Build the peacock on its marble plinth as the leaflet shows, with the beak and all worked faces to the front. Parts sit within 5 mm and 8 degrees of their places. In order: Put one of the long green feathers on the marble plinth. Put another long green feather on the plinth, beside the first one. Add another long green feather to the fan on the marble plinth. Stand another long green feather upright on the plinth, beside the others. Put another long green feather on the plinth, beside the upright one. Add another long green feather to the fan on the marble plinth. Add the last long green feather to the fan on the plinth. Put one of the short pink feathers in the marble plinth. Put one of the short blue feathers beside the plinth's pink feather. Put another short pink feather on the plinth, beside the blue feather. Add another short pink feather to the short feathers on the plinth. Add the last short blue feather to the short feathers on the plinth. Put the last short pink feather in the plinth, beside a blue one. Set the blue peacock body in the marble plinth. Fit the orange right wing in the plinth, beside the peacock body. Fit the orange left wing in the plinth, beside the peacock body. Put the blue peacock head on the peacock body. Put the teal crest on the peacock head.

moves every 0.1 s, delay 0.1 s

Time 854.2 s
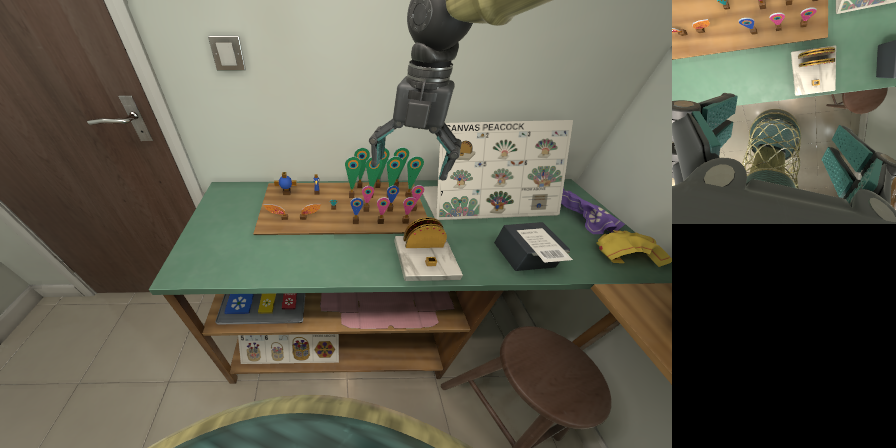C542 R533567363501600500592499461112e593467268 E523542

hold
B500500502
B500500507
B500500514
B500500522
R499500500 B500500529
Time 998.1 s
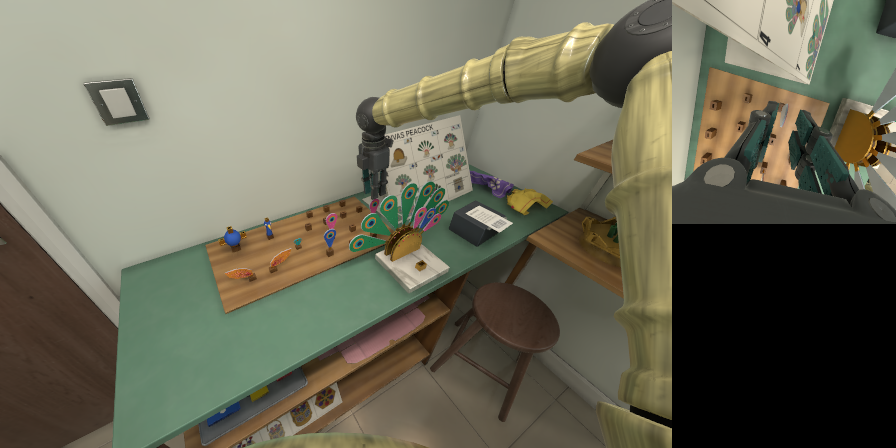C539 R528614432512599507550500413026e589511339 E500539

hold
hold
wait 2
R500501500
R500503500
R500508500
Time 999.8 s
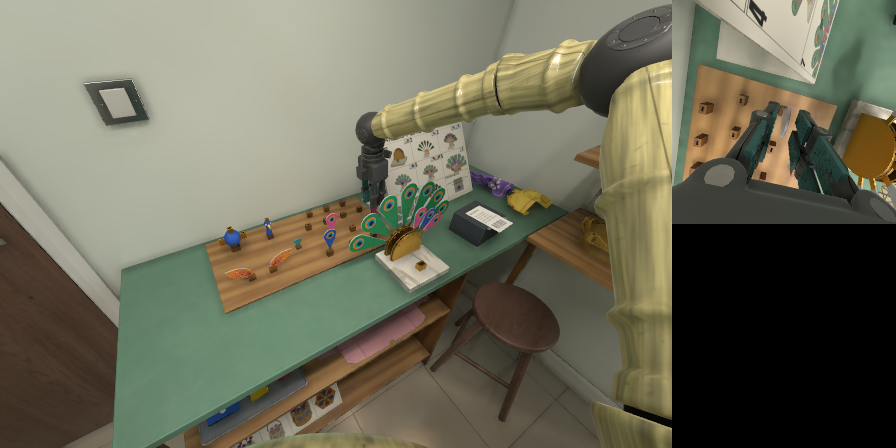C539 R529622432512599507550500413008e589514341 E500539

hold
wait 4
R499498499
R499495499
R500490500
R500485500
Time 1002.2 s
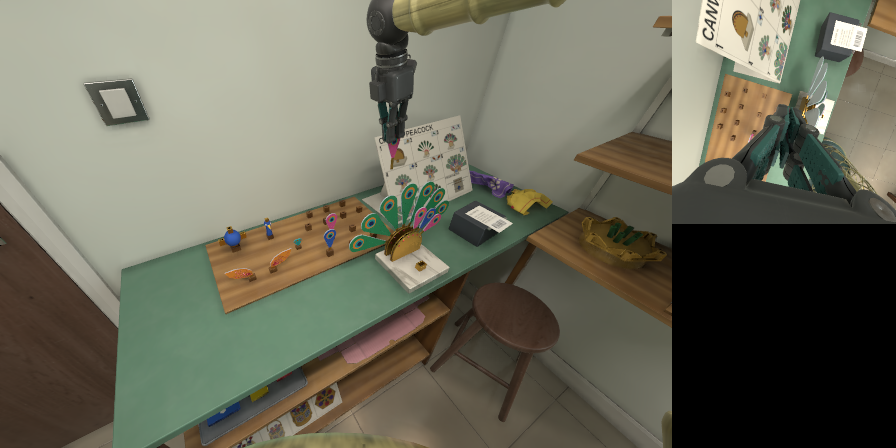C539 R535559410519597512550501414002e600482308 E500539

R518497456501500497500e525489467
R515505459500500498500e522492471
R512514464500500498500e518495478
R508524473500500497500e512498487
R503531481501500497500e505501496
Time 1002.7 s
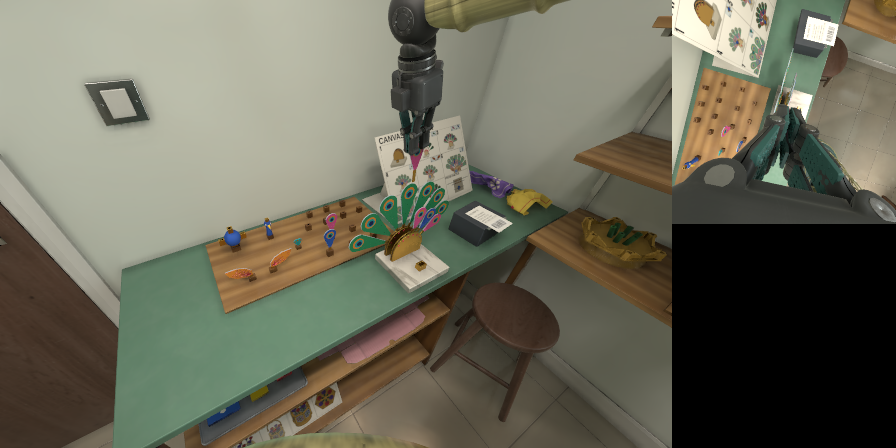C539 R543561389523596515551501414002e611478294 E500539

R498538490501500498500e498503506
R495542497501500498500e493504513
R494543501e491506518
R495541503501500499500e490507519
R496535503501500499500e492507517
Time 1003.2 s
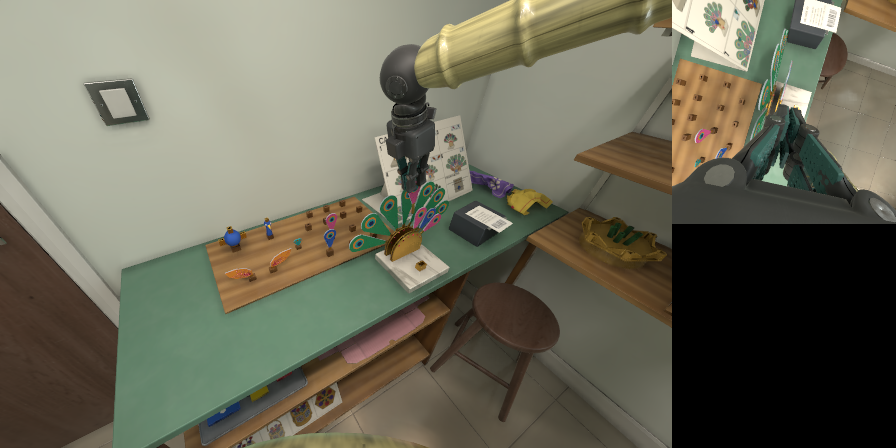C539 R542583385527595516551500414002e607481301 E500539

R497528503e494507514
R499520502
R500513501
R501507500
R500504500
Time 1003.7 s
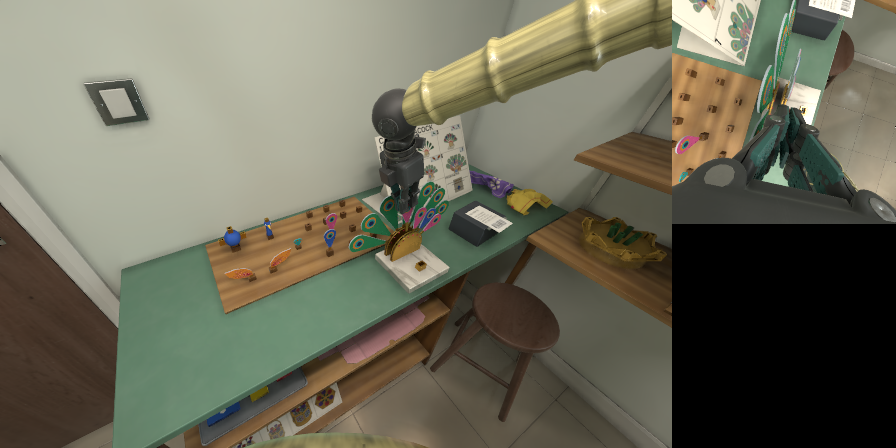C539 R541595387528595517551501414002e605483306 E500539

hold
R500500500
hold
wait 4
R501501501
R502503502
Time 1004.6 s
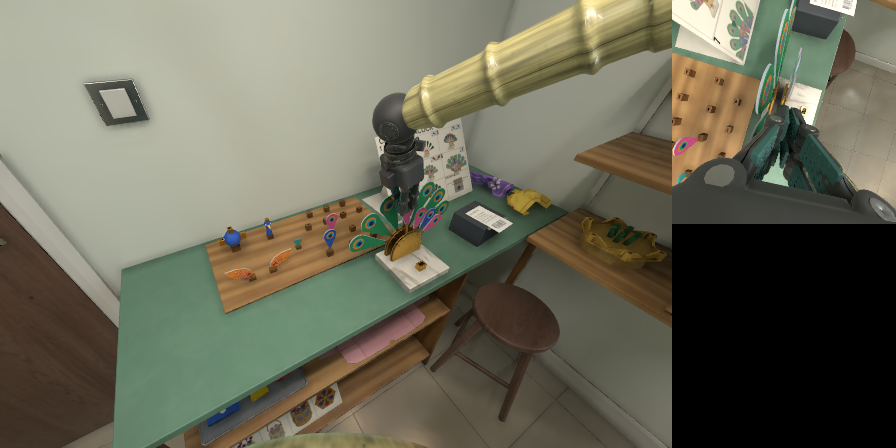C539 R542596387528595517551501414002e605483307 E500539

R502503502
R501503501
R500504500
R500506500
R501508501e501504504
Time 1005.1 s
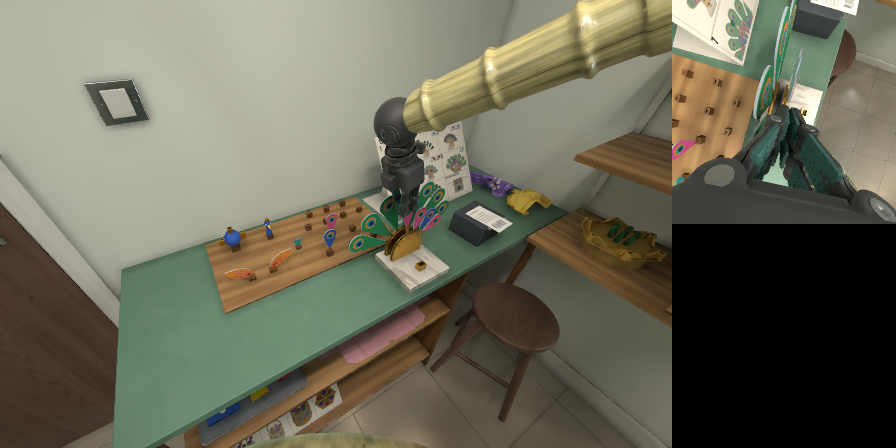C539 R542599387528595517551501414002e605484308 E500539

R502510501e502505505
R502511501e501504505
R502510501e499503504
R501507501e499502503
R500503500501500499500e499501501
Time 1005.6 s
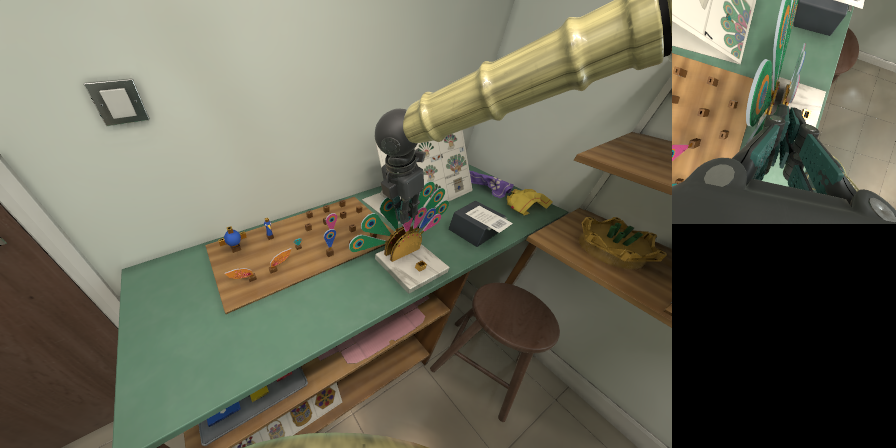C539 R543603388528595517551501414002e605486310 E500539

R500502500e500501501
Re501501500
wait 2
R501502500500500500510
R501502500500500500507
hold
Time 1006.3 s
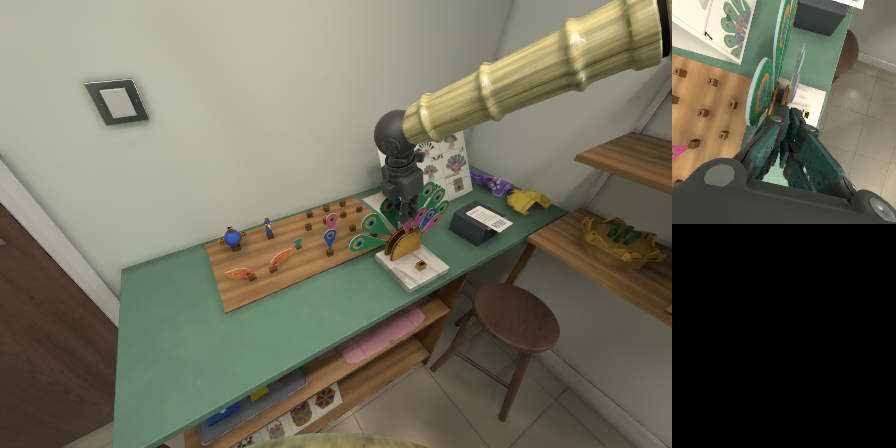C539 R543603388528594518551501414002e605486310 E500539

hold
hold
hold
hold
hold
hold
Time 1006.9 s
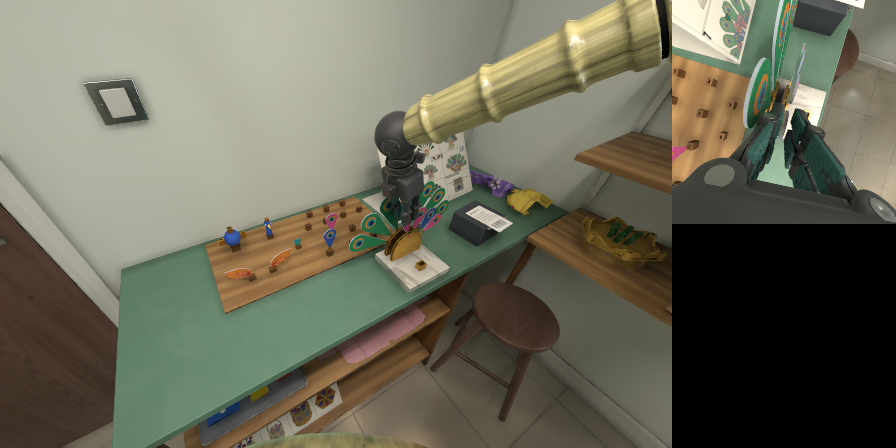C539 R543604388528594518551501414013e605486310 E500539

hold
R499498500
R499495499
R499491498
R498487497
R496481495
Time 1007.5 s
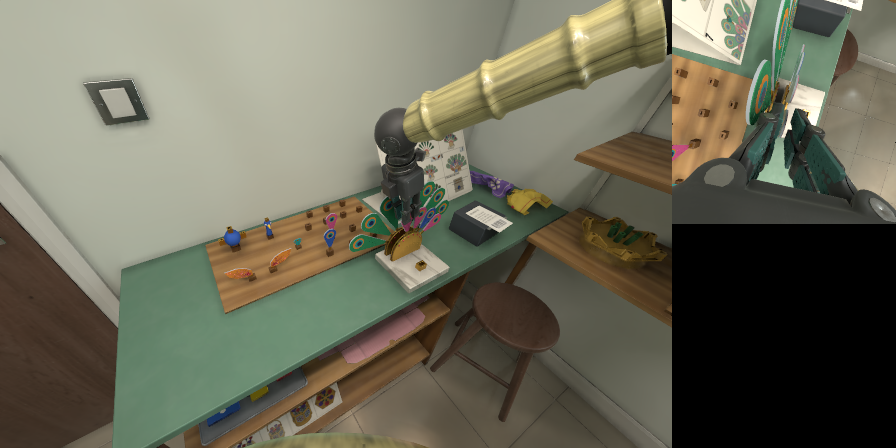C539 R543601387528594518551501414013e605485308 E500539

R494476493e503492488
R490471490499500501500e503491487
R485470488499500501513e499490488
R479472491499500502500
R472476495498500502500
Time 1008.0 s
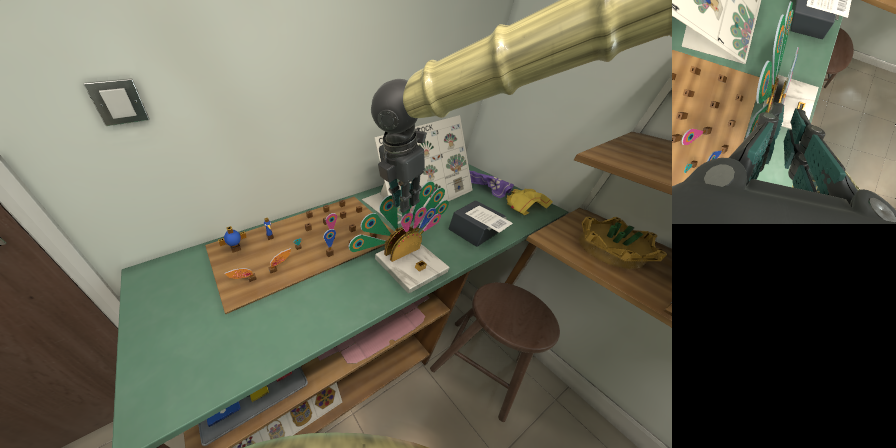C539 R537587383526595517551501414020e605480302 E500539

R467481500498500502500e482495506
R462487505498500503500e479499513
R460496511498500504500e475503519
R459505515497500504500e472507524
R460514516497500503500e472511527
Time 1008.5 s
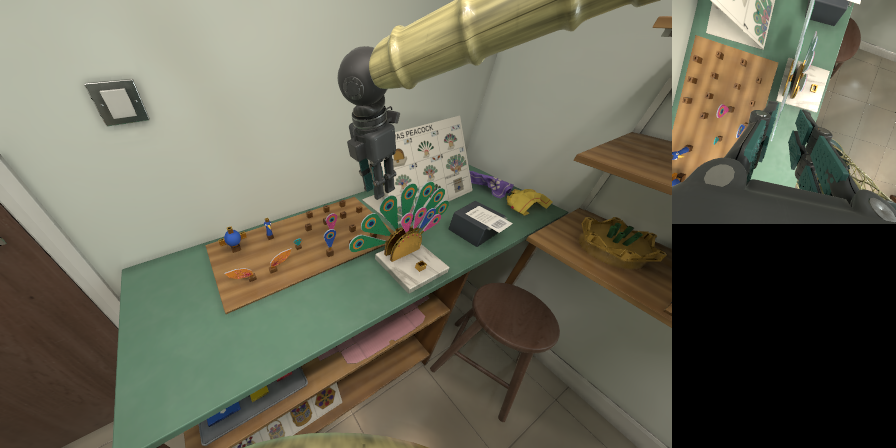C539 R518580385521597513551501414026e592480310 E500539

R463522516498500503500e474513528
R467530513499500504500e477516528
R471536510499501504500e480518527
R477540507498500504500
R481541505498500503500
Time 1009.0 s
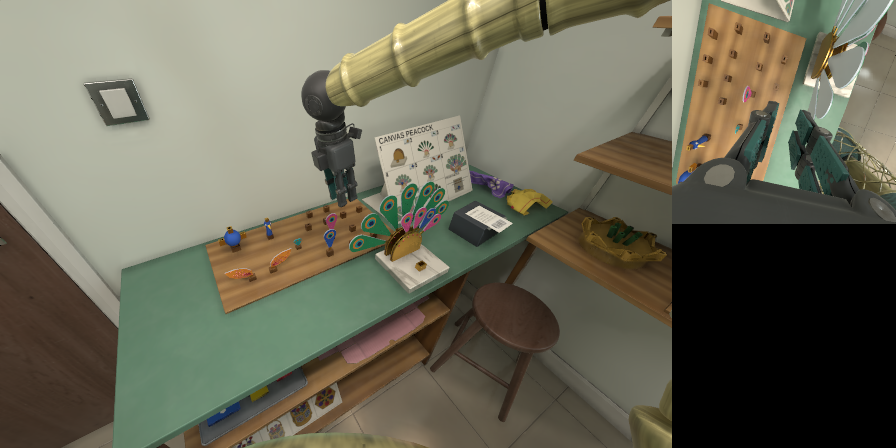C539 R500595392516598509550500413026e579489325 E500539

R485536503499500503500e488516518
R489530502e493515515
R493523501e495512511
R496517501500500501500e496508507
R498510500e498504504
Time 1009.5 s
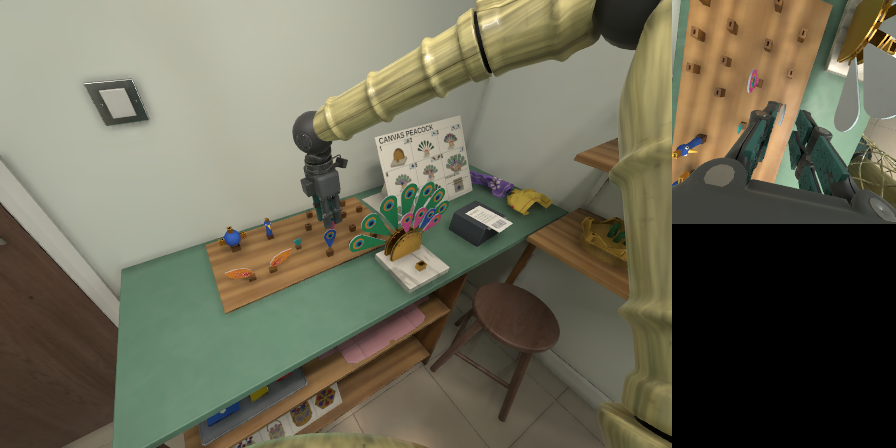C539 R493612394513599507550500414026e574496332 E500539

R500505500
hold
hold
hold
R499501500
R499504500
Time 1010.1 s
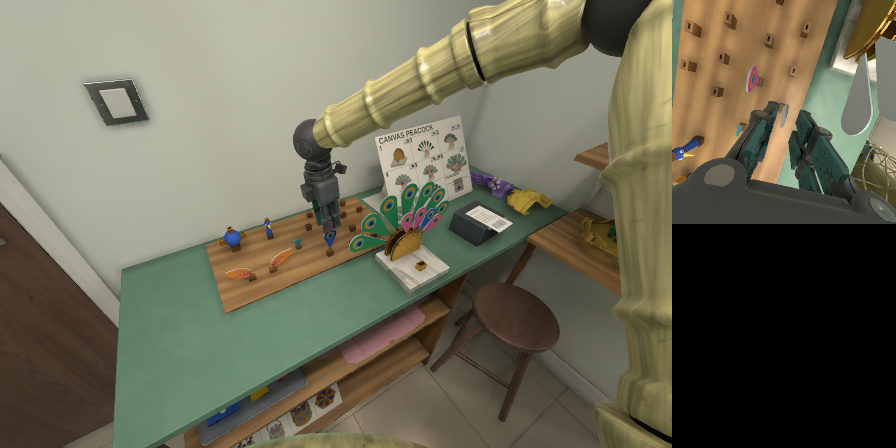C539 R493614394512599507550500413026e573496333 E500539

R500509500
R500512500
R500514499
R500514499e499506505
R500510500e500505504
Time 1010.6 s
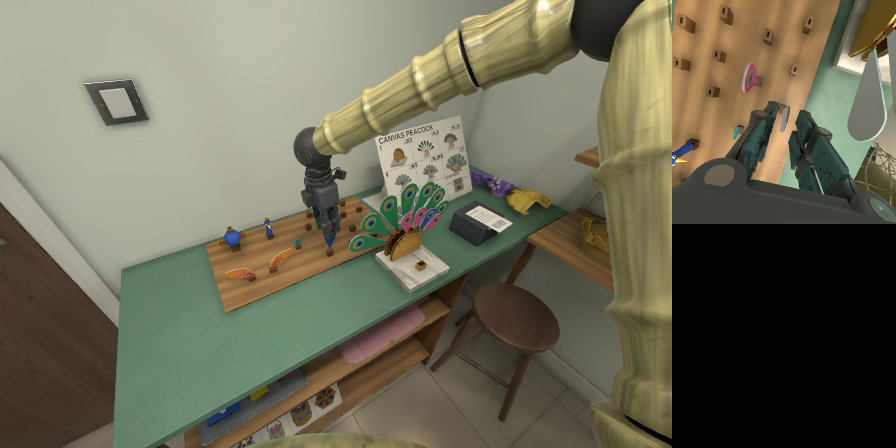C539 R493620394512599507550500414026e572498335 E500539

R500506500e500502502
Re500501501
hold
hold
R500500500501500500474
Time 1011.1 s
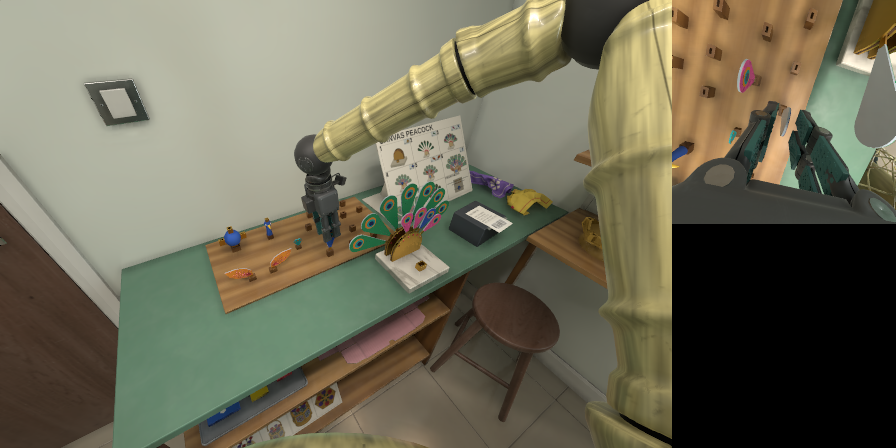C539 R493622394512599507550500414026e572499336 E500539

hold
R500499500500500500500
hold
R500500500
hold
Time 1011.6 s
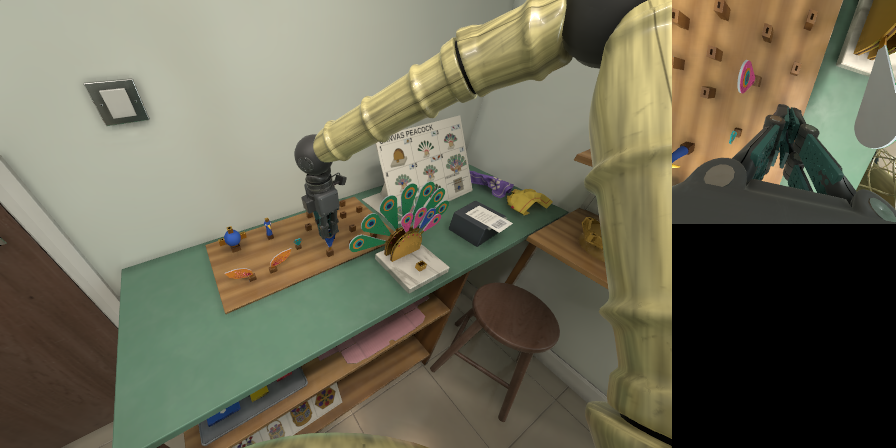C539 R493622394512599507550500413002e572499336 E500539

hold
R500498500
R500495500
R500490499
R500485499
R500479500e505493493
R500473500e506492492
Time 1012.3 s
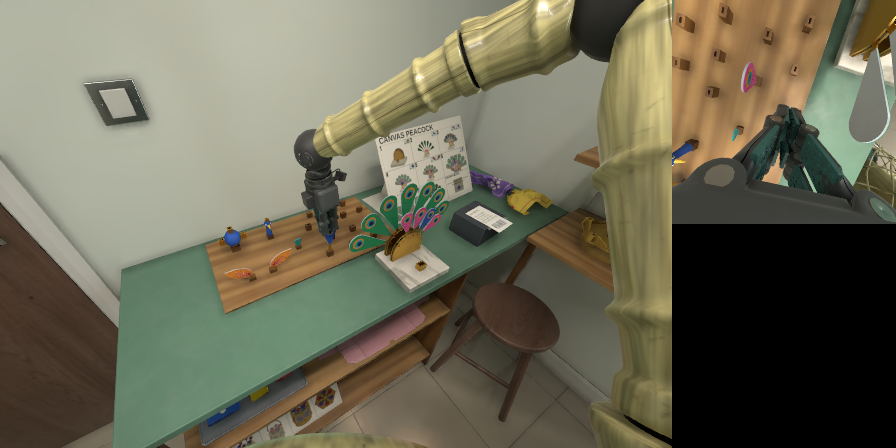C539 R493617394512599508550501413002e573496333 E500539

R501465499500500499500e505486488
R503459497501500497500e504482483
R505455496502500496500e502479480
R506453495503500495500e501477477
R508451493503500494500e499475474
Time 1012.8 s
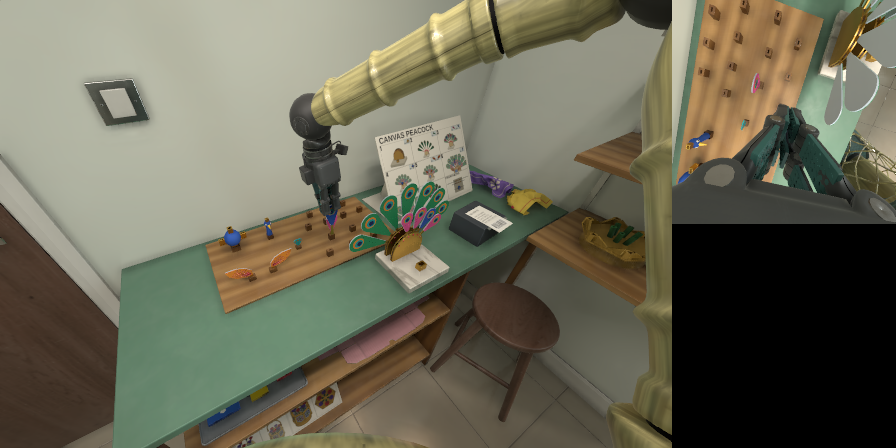C539 R495593392517598511550501414002e575486323 E500539

R511451491504500492500e498475472
R516455488505500491500e499474470
R520461485505500491500e501475469
R525470481505500491500e505478468
R528479478505500490500e507480468
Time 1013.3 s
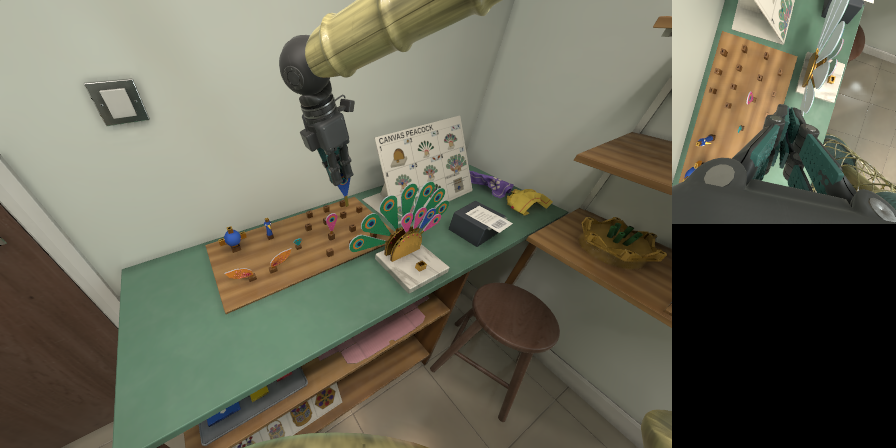C539 R505571385531593520551501414002e577473306 E500539

R530492478505500490500e506484472
R530505479504500491500e504487477
R528518484504500491500e499491486
R524527489505500491500e492495495
R518536496505500492500e484499505
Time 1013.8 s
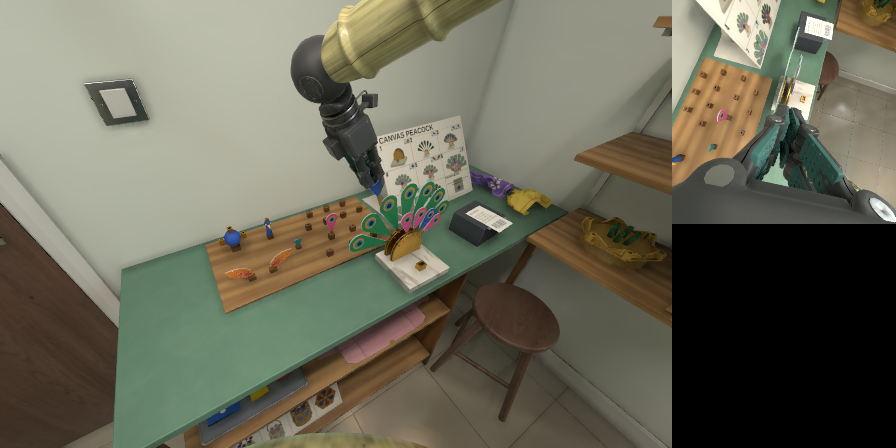C539 R520575375546584528551501414002e578466296 E500539

R514540501504500492500e479503512
R511542505503500493500e477507518
R509540508503500495500e478509521
R508534507503500497500e482509519
R507527506502500498500e487508515
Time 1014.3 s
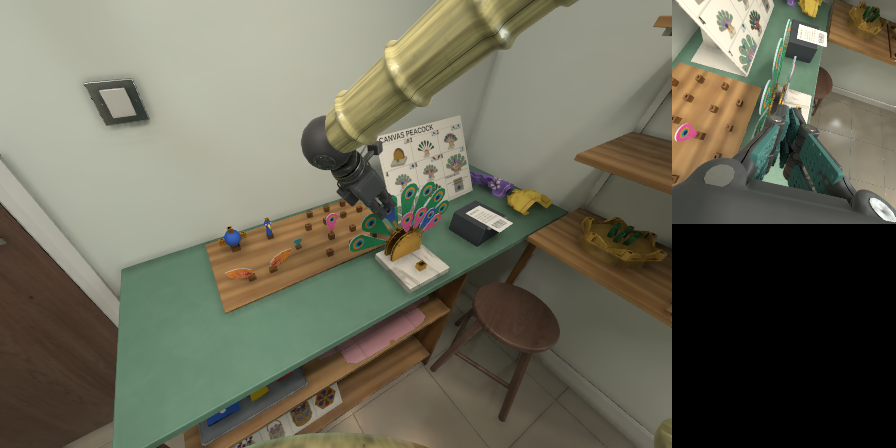C539 R527595377555577533551500414002e566470305 E500539

R505519504501499499500e493507511
R504512503501499499500e497505507
R503506502
R502503501
hold
